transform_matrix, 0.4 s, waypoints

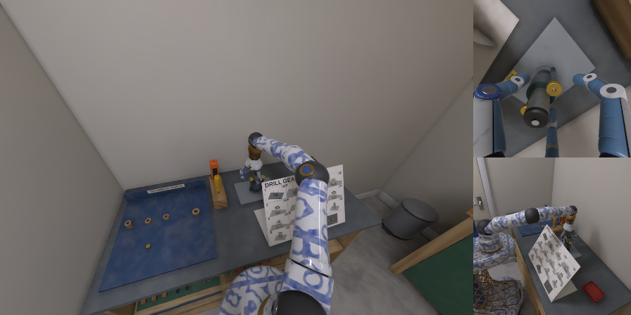R 647 -35 114, 0 0 -100, 93 38 0, 77, tips 0 -48 147, 40 23 146, -39 23 146. Base. Camera 26 139 754, 78 -11 -61, -13 -99 0
matrix: -0.379 0.925 0.000 0.647 0.925 0.379 0.003 -0.035 0.003 0.001 -1.000 0.114; gripper: 0.077; thumb: 0.000 -0.048 0.147; index: 0.040 0.023 0.146; middle: -0.039 0.023 0.146
base: 0.000 0.000 0.000

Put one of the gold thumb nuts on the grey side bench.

matrix: -0.587 0.810 0.000 0.645 0.810 0.587 0.002 -0.029 0.002 0.001 -1.000 0.114; gripper: 0.044; thumb: 0.000 -0.033 0.134; index: 0.023 0.014 0.132; middle: -0.023 0.013 0.132
